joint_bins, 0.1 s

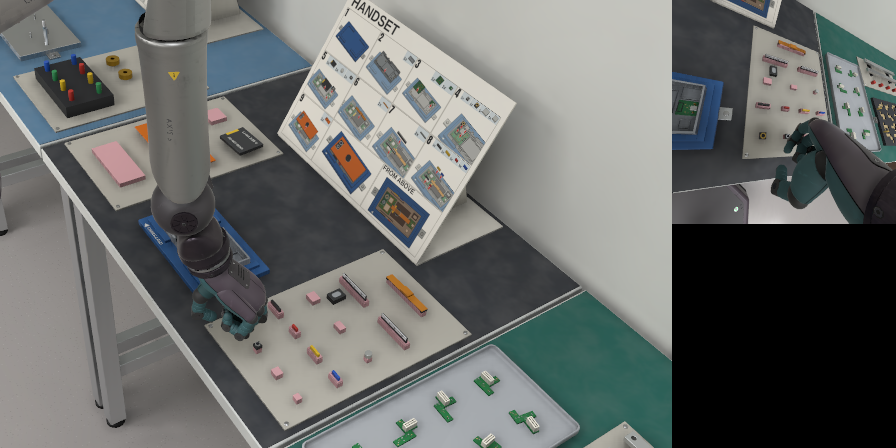R joints 35 64 -1 115 -9 -18 6, 365 -197 53, -26 18 -95, 80 -50 -32, 9, tips 18 30 107, 18 64 108, 6 43 74, -10 40 66, -21 39 60. Torso joints 865. Base. Camera -64 -952 979, 48 59 -64, 81 -58 7

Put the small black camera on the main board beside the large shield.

141 128 137 128 114 125 118 26 128 128 128 128 128 128 128 128 128 128 128 128 128 128 128 128 128 128 128
